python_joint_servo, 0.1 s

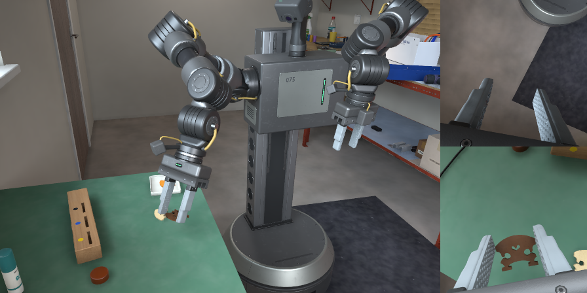R joints -41 140 20 91 -56 4 4, 593 -597 78, 32 -37 -87, -81 -59 -4, 47. L joints 133 -10 -120 80 -51 52 -162, 491 -99 148, -9 -6 -99, -17 99 -4, 49. Torso joints 560. Camera 1206 -671 518, -87 26 -41, 27 96 2
right.servo_j([-0.721, 2.443, 0.349, 1.595, -0.973, 0.063, 0.061])
right.gripper.move(0.047)
left.servo_j([2.316, -0.175, -2.090, 1.400, -0.883, 0.906, -2.825])
left.gripper.move(0.049)
torso.move(0.560)

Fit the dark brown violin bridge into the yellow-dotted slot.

right.servo_j([-0.654, 2.417, 0.339, 1.749, -0.924, -0.074, 0.012])
right.gripper.move(0.041)
left.servo_j([2.270, -0.171, -2.061, 1.318, -0.918, 0.969, -2.730])
left.gripper.move(0.038)
